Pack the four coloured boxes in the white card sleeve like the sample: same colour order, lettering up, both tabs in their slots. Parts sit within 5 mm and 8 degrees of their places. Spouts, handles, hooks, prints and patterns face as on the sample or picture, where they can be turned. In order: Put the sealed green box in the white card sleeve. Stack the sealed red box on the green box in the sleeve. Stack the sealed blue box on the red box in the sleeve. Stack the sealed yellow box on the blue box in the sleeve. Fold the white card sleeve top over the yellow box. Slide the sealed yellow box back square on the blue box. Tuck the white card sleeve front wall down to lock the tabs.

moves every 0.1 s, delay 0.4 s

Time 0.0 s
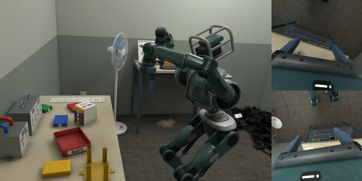C520 R544588615501600500531500405110e561549687 L524602542499600500531500405110e590559508

hold
B502500497
B506501491
B512502481
B518503471
B524504461
B529505453
B533505445
B538505439
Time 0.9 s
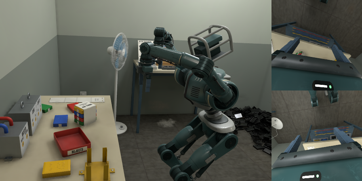C520 R541588617500600500527500404110e561549688 L519601545499600500527500404110e585559508

B542506433
B545506427
B547506423
B549506420
B550506419
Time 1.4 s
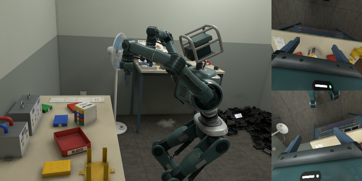C520 R529588627500600500507500400110e562549693 L493601561499600500508500400110e553559512

B550506418
B550506418
B549506421
B547506425
B544506429
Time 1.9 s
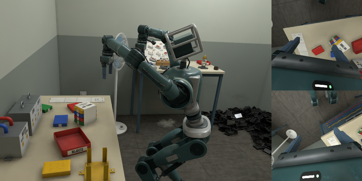C520 R515588647501600500478500402110e566549700 L461602594499600500478500402110e506559529

B540505434
B537505439
B532505447
B528505454
B522504464
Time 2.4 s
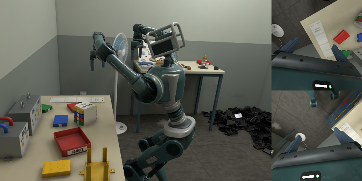C520 R508588669501600500451500413110e571549705 L441602634499600500452500412110e465559559

B517503473
B511502482
B505501492
hold
hold
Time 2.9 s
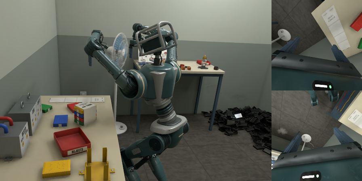C520 R507588683501600500437500423110e576549708 L435602660499600500437500422110e443559585

R501502505500506500494 L495503495500499500490 B500500500
R503505512500513500500 L489506489500498500500
R505509520500523500500 L479511478500497500500
R507511526500531500500 L470516469500495500500
R508512529500535500500e513512509 L463519463500494500500e485511464
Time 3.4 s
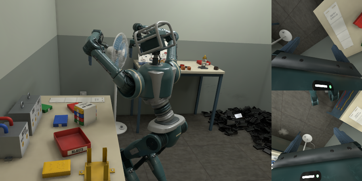C520 R507588685501600500434500425110e577549708 L435602663499600501435500424110e440559589

R508513530500535500500e511516513 L461520460500494500500e487512463
R508514531500536500500e510516513 L461520458500494500500e488514462
R508513530500536500500e511513510 L460520459500494500500e489516465
R508513529500535500500e510515510 L460520459499494500500e492517468
R508513530500535500500e509514509 L461520459499494500500e494517470
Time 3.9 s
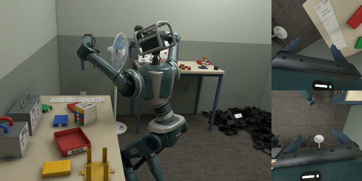C520 R510593698500600499406500466104e582553712 L420609648499600501442500419100e434563576

R508512530500535500500e509512506 L461521459500493500500e495518472
R508512530501536500500e508514508 L460521459500493500500e496517474
R508513530501536500500 L460522459500494500500e497517478
R508513530500535500500 L460521460500494500500e498518480
R508513530500535500500e505512506 L461522460500494500500e496522484
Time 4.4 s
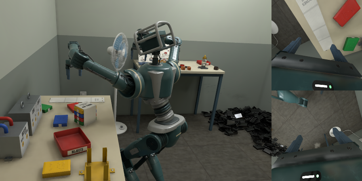C520 R513601714500600499405500531104e587561718 L400620625500600500452500413100e430572557

R507513530500536500500e504515508 L461523460499494500500
R507513530500535500500e503510505 L461524461499493501500
R508513530500535500500 L461524461500493501500
R508512530501535500500e502509504 L464525464500495500500
R508513530500536500500e501512506 L469525468500496500500e495518502
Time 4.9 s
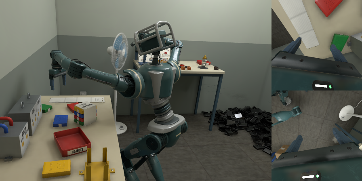C520 R517607731500600500445500584104e590568721 L380632602500600501462501407100e429583545

R508513530500536500500 L478520479500497501500
R509513530500536500500 L486513486
R509512530500535500500 L494505494
R508512529500533500500e497510506 L498501499
R505509522501526500500
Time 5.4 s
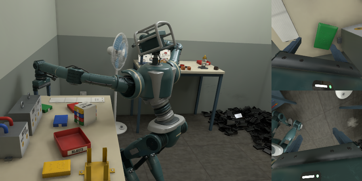C520 R521615747500600499509501600104e592573724 L362646582501600500472500404100e427591544

R504507515500518500500
R502503507500508500500
hold
hold
hold
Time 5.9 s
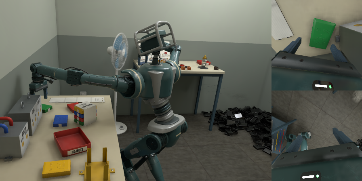C520 R524621761500600500561500579104e590578727 L360648579500600500472500404100e426593544

hold
hold
L500500501
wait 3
L502506497
L504511495
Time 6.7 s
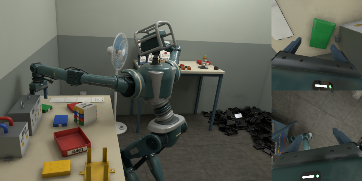C520 R524621762500600500565500576104e590578727 L360648579500600500472500404100e426593544

L503517495
L502520497
L501519498
L501515499
L500509500
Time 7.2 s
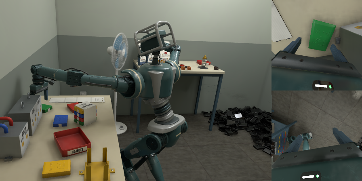C520 R524621762500600500564500576104e590578727 L361651578500600500472500404100e427594542

L500504500500500500471
hold
hold
hold
hold
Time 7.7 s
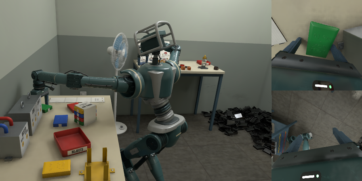C520 R524621762500600500564500576104e590578727 L361659578500600500472500404100e427597541

hold
hold
L500500500500500500497
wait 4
L500492501
L502482502500502500500
L508467505500507500500
L515456509500513500500
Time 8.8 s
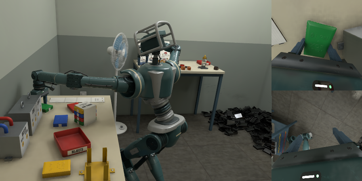C520 R524621762500600500564500576104e590578727 L361659578500600500472500404074e427597541

L527455517500517500500
L539462524500519500500
L547474529500519499500e506490491
L551485531500519499500e505493493
L554495534500519499500e502496498
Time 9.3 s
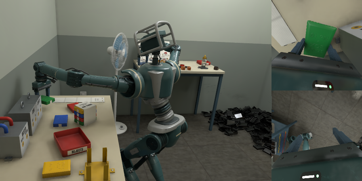C520 R524621762500600500564500576104e590578727 L365644581500600500460500408074e428593540

L555502534500519499500e500497502
L554506534500520499500e498496506
L554510533500520499500e497495510
L553514533500519499500
L553516533500519499500
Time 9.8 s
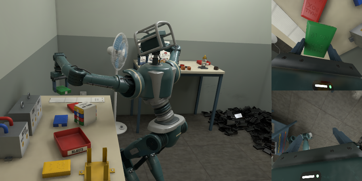C520 R524621762500600500564500576104e590578727 L391634598499600500430500428074e431589535

L553518533500519499500
L551521532501518499500e493493529
L548523529501516499500e494493532
L543523526500514499500e494497534
L531519519500509499500e496499527
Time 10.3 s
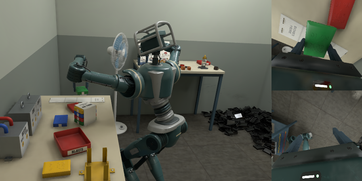C520 R524621762500600500564500576104e590578727 L418640617499600499409499458074e429587542

L518513512500504499500
L508506505501502499500
L504503502
hold
hold
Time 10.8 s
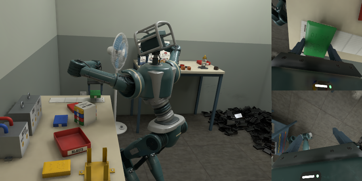C520 R524621763500600500564500576104e590578727 L438650631499600500402499481074e425584558

hold
L501507499
L502514498500499500500
L501516498
L501513499
L500508500
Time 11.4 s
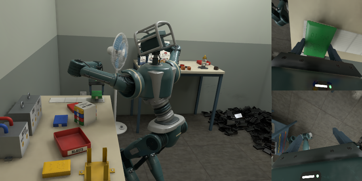C520 R524621762500600500564500576104e590578727 L440652632500600500402500482074e425584560

L500504500500500500513
hold
hold
hold
hold
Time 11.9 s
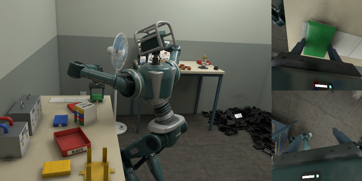C520 R524621762500600500564500576104e590578727 L440658632500600500402500481074e424587560

hold
L500489500500500500514
L500478500500499500500
L499474499499493500500
L497478496499485500500e504488493
L494487491500475500500e504493488
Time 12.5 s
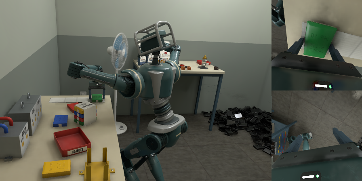C520 R524621762500600500564500576104e590578727 L441658632500600500402500481087e424587560

L491495487500467500500e503498483
L490497485499464500500e503500483
L491494486499463500500e504498484
L491494485500463500500
L490495485500463501500
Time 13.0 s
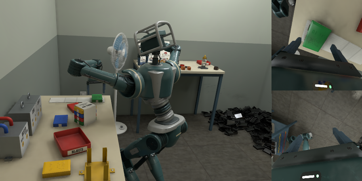C520 R524621762500600500564500576104e590578727 L439648629500600500411500454101e425583557

L490496485499463501500
L490497485499462500500
L490497484500462500500e506501482
L489497484500463500500
L490498484500463500500
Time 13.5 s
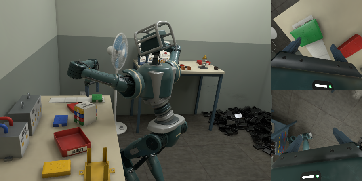C520 R524621762500600500564500576104e590578727 L434645621500600500460500408101e428583547

L490499484499463500500
L490499484499462500500
L489499485499462501500
L489499485500463501500e506506485
L490499484500463500500
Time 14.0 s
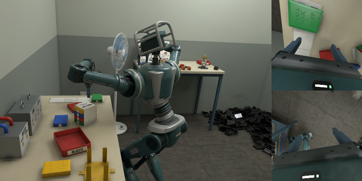C520 R524621762500600500564500576104e590578727 L429644612500600501529500404101e431586537

R500500500 L490500484500463500500
L489501484499463500500
L490502485499463500500
L490502484499462500500
L489504483500462500500
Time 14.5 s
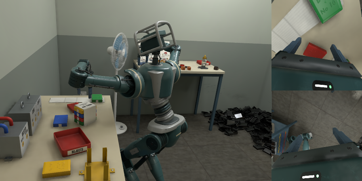C520 R524621762500600500564500576104e590578727 L424643603500600501584500446101e434590529

L488506482500463500500
L487508481499463501500
L488510482499465500500
L490510485500474500500
L493507490500483500500
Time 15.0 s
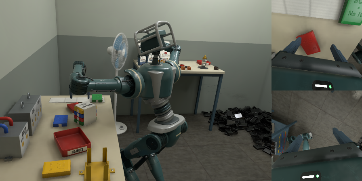C520 R524621762500600500564500576104e590578727 L418645594500600500599499513101e438597522

L497503495500491500500
L499501498
hold
hold
hold
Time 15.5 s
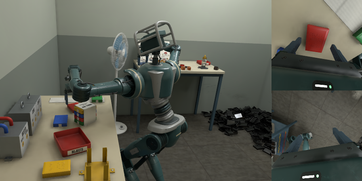C520 R524621762500600500564500576104e590578727 L413649586501600500581499558101e442603517

L500505500500500500489
L500510499
L500515498
L500518499
L500516500
L501512500500500500482
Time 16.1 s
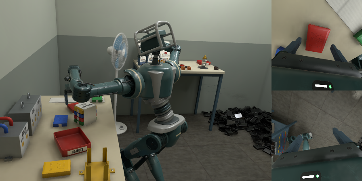C520 R524621762500600500564500576104e590578727 L413650585500600500581500559095e442604516

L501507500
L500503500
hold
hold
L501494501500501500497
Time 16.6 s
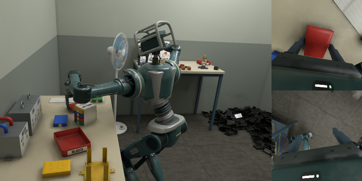C520 R524621762500600500564500576104e590578727 L413658585500600500581499559081e443605516

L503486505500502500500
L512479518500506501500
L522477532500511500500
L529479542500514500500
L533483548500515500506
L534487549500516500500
